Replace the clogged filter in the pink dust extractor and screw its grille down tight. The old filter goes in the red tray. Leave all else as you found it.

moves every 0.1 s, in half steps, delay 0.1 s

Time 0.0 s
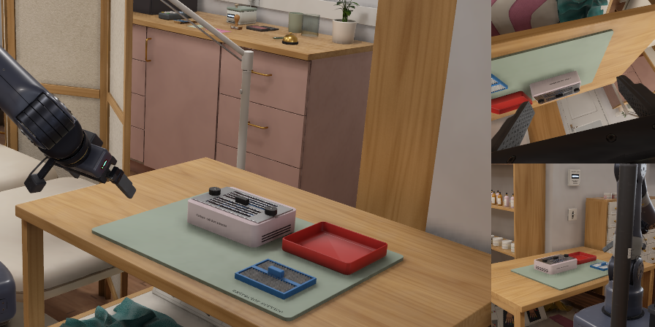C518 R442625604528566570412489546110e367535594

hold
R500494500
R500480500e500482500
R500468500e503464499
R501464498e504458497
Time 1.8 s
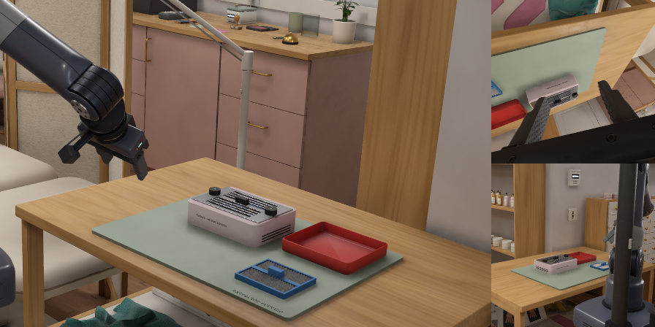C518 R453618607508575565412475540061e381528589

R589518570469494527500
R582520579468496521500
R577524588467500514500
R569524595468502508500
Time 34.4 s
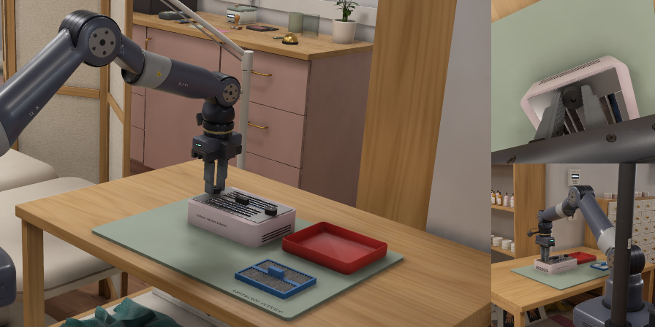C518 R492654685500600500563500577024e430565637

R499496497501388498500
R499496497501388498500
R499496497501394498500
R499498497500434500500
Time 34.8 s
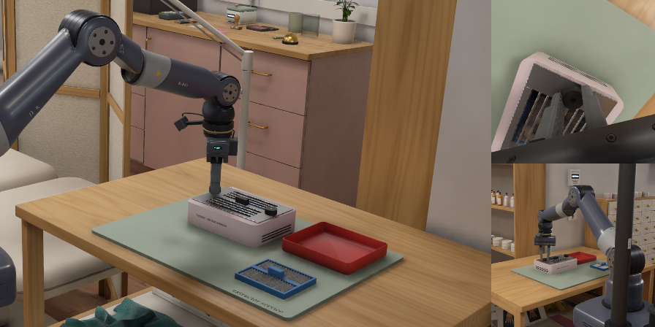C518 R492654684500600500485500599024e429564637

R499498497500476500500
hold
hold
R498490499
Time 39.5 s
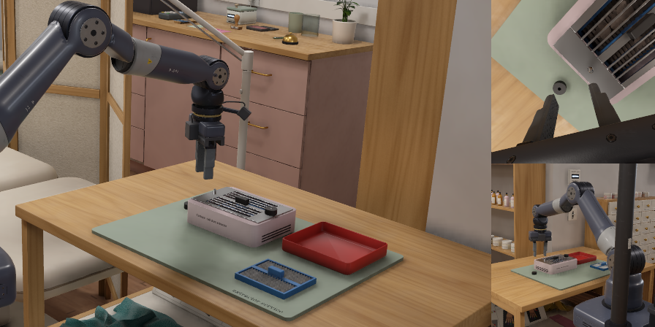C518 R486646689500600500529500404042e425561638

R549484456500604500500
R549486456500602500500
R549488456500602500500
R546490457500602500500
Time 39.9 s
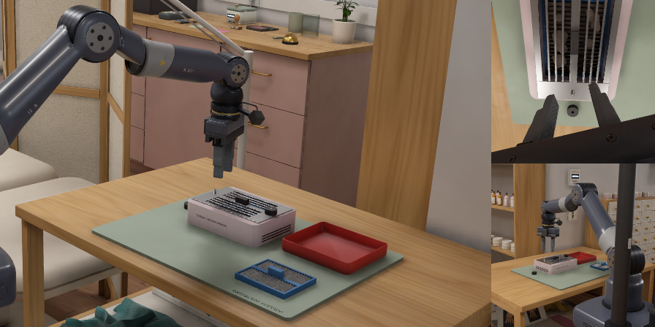C518 R497642680500600500455500411042e429562634

R546494457500604500500
R543496460500602500500
R542498461500602500500
R542498461500602500500
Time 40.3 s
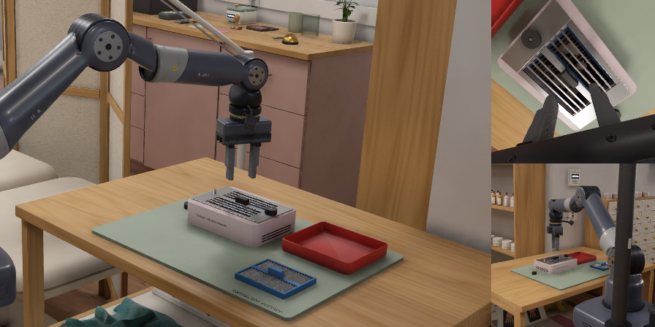C518 R507641671500600500405500468042e435565630

R544498462500602500500
R544502462500602500500
R542504461500600500500
R538510464500594500500
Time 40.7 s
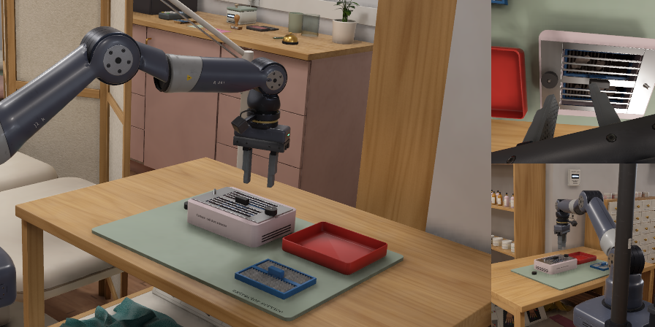C518 R516641663500600500409500542042e441571627

R532512472500578500500
R519514483500550500500
R509510489501526498500
hold
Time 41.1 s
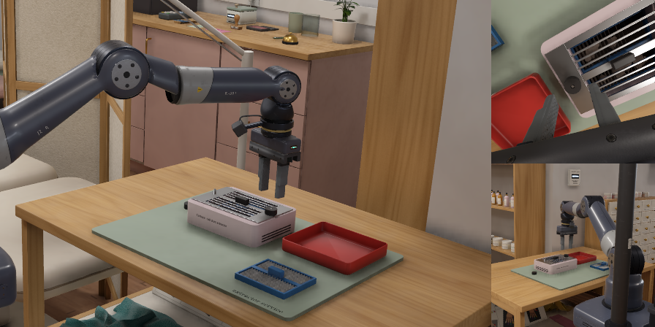C518 R522644658500600500440500580042e445576625

hold
hold
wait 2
R497500501
hold
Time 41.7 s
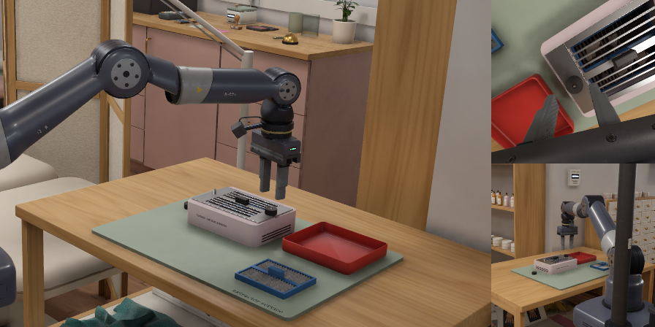C518 R522645658500600500441500581042e445576624

hold
R498498499
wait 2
R498504499
R498514499
R497524501
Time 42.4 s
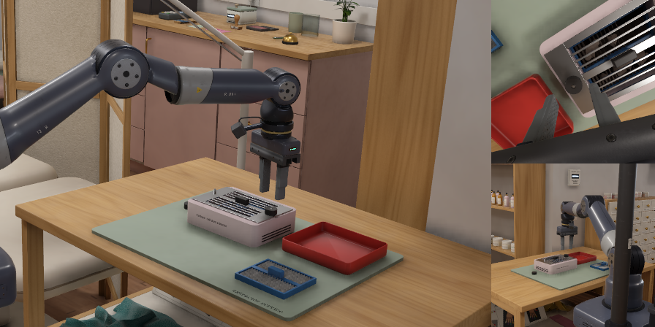C518 R522645658500600500441500581042e445576625

R499532502
R500532500
R498528499
R498518499500500500500
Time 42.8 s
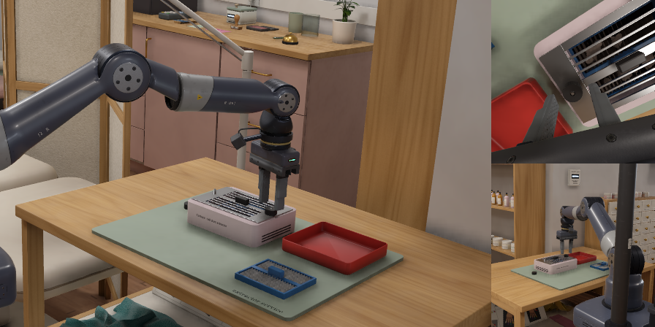C518 R522652658500600500441500581042e446578625

R498512499
R498506499
hold
hold
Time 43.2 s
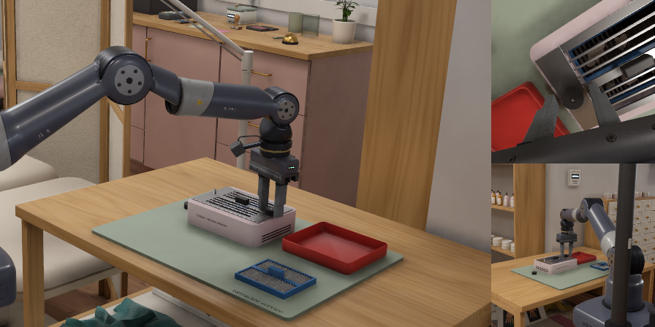C518 R522655658500600500441500581042e446579625

R499498497500500500460
R499498497500500500460
R498498499500500500464
hold
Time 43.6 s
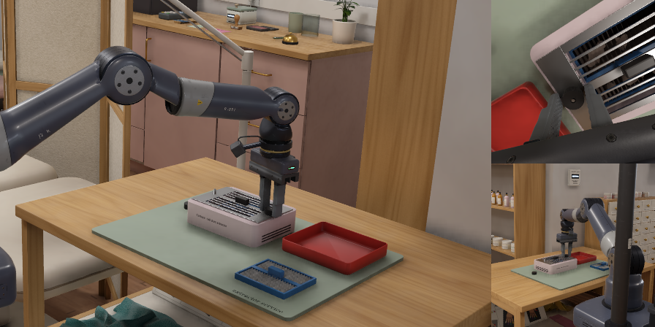C518 R522655658500600500441500581027e447579625

R498498499500498500500
R498498499500462500500
R498498499500418500500
R498498499500394500500
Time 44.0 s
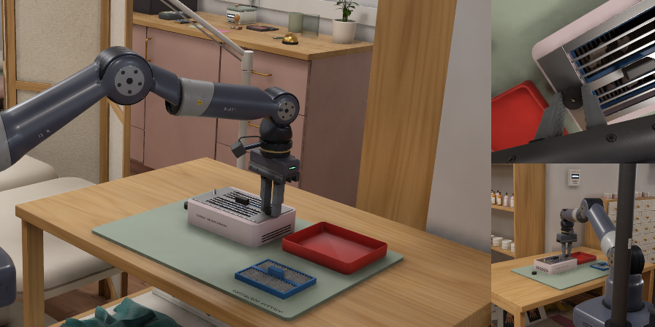C518 R522655658500600500433500574024e447579625

R498498499500388500500
R498498499501386498500
R497498501501388498500
R497498501499386497500
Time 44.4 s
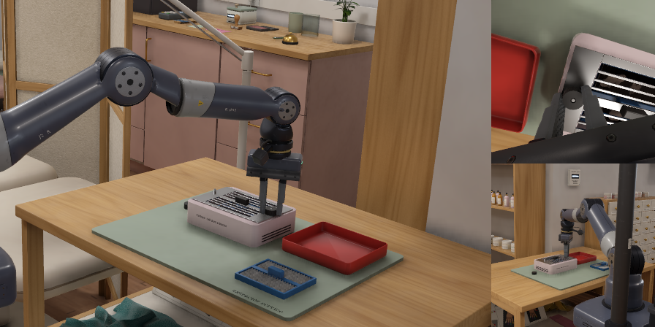C518 R522655658500600500400500503024e447580625

R497498501499388497500
R496498500501388498500
R496498500500386500500
R496498500500386500500
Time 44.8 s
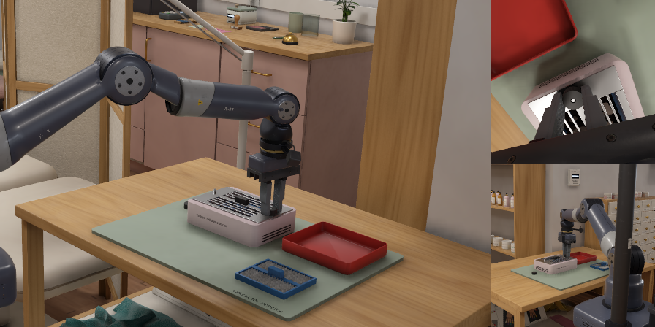C518 R523655658500600500431500428024e447579625

R496498500500388500500
R496498500500388500500
R496498498500386500500
R496498498500386500500
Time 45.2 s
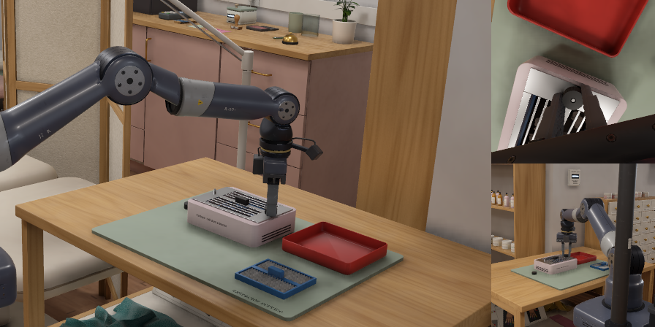C518 R523655658500600500508500400024e447579625

R496498498498388499500
R496498498498388499500
R496498498499388497500
R496498498501388498500
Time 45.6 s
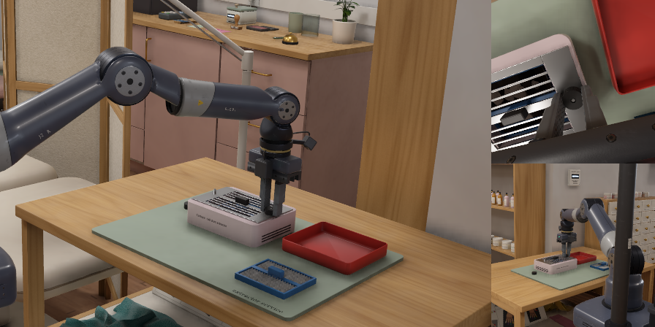C518 R523655658500600500579500439024e447579625

R496498498498388499500
R496498498498388499500
R496498498498386499500
R496498498501388498500
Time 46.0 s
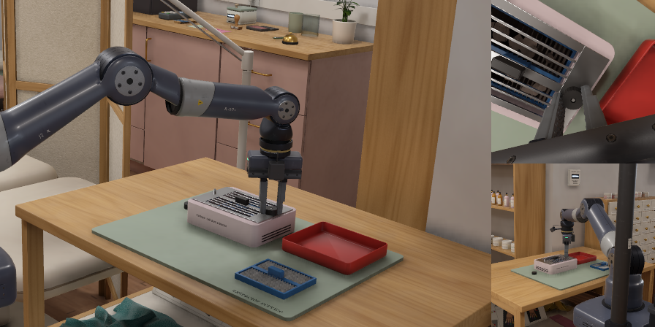C518 R522655659500600500598500519024e447579625

R496498498501388498500
R496498498501388498500
R498498499501388498500
R498498499500388500500
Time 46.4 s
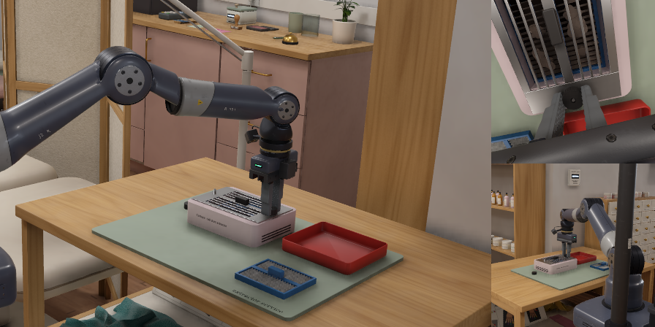C518 R522655658500600500552500585024e447579625

R498498499500390500500
R498498499501424498500
R498498499501470498500
hold
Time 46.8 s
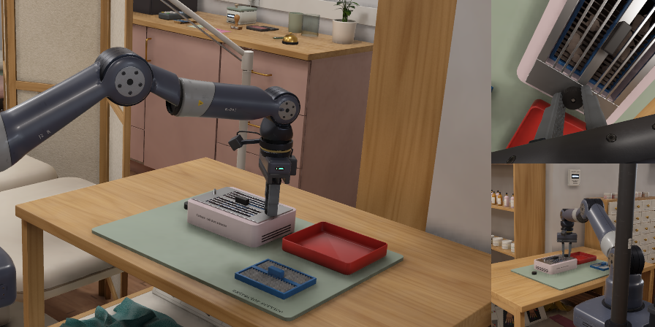C518 R522655658500600500482500598024e447579625

hold
R498498499500546500510
R498498499500592500500
R498498499500610500500
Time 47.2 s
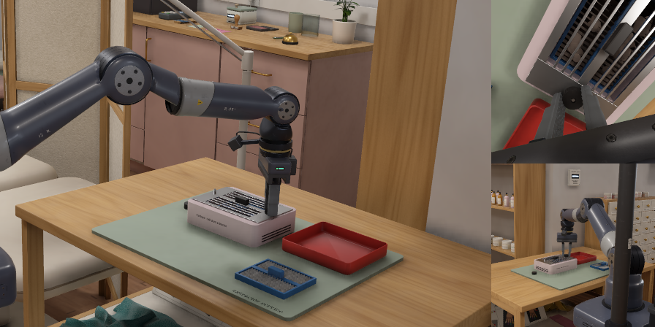C518 R522655658500600500493500600026e447579625

R498498499500614500500
R498498499502612501500
R498498499502614501500
R499498497501614503500
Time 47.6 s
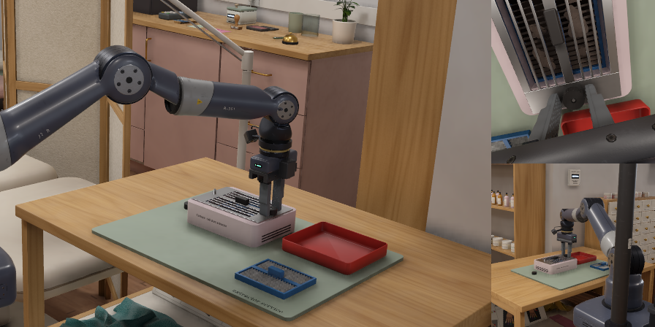C518 R522655659500600500568500573034e446579625

R498498499499612502500
R498498499500612500500
R498498499500612500500
R499498497502612501500
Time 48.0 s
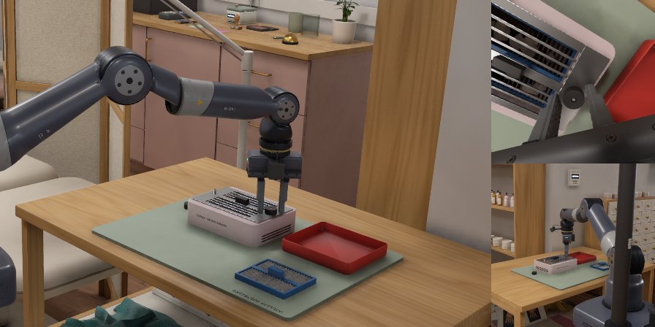C518 R522655658500600500600500498034e446579625

R498498499502612501500
R498498499500612500500
R498498499499614502500
R498500499502614501500
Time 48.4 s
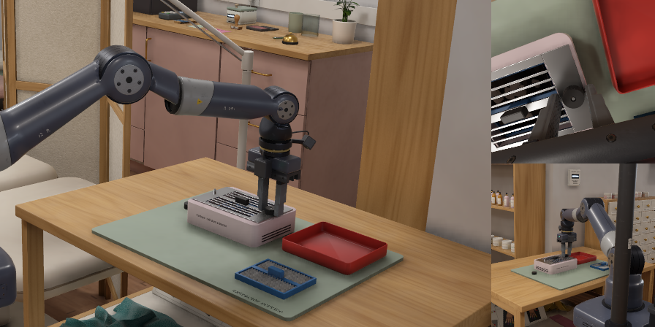C518 R522655658500600500565500424034e446579625

R498500499502612501500
R498498499500612500500
R498498499500612500500
R498498499502614501500
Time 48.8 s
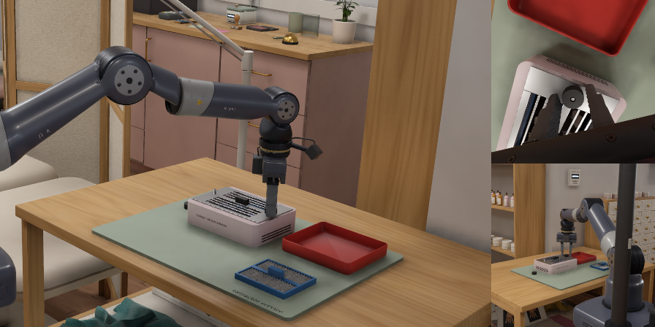C518 R522655658500600500488500401034e446579626

R499498497502614501500
R499498497500612500500
R498498499500612500500
R497498501502612501500
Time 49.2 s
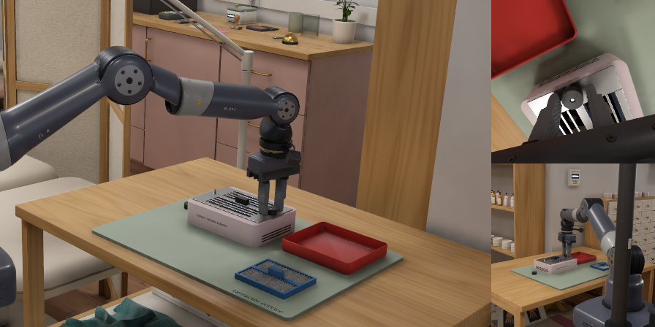C518 R522655658500600500418500443034e446579625

R498498499502614501500
R499498497500612500500
R498498499500604500500
R498498499500564500500
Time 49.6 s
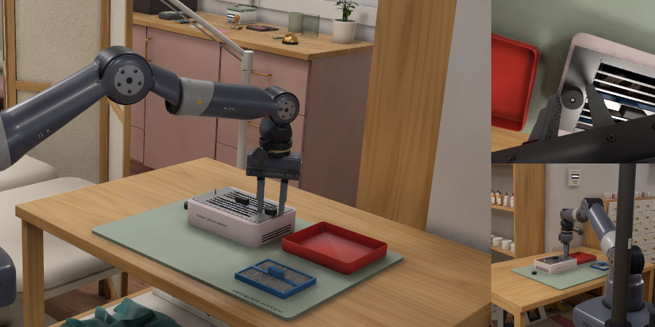C518 R522655658500600500403500523034e446579625

R498498499500526500500
hold
hold
R498498499500498500466
